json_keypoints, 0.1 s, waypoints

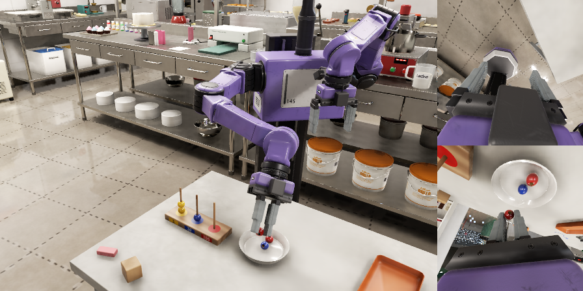R 740 -328 76, 57 -34 -75, 10 93 -34, 19. L 482 -66 210, 0 0 -100, 0 -100 0, 94. Camera 1368 -522 595, -89 13 -43, 14 99 1
{"right": {"points": [672.0, -287.4, 166.3, 738.3, -346.2, 83.0, 742.3, -309.7, 69.7]}, "left": {"points": [482.4, -65.7, 329.8, 482.4, -122.7, 209.8, 482.3, -8.7, 209.8]}}

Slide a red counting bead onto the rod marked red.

{"right": {"points": [666.4, -293.0, 186.8, 723.2, -361.7, 104.8, 713.1, -337.9, 84.4]}, "left": {"points": [482.1, -65.4, 329.8, 482.2, -122.5, 209.9, 482.1, -8.5, 209.8]}}
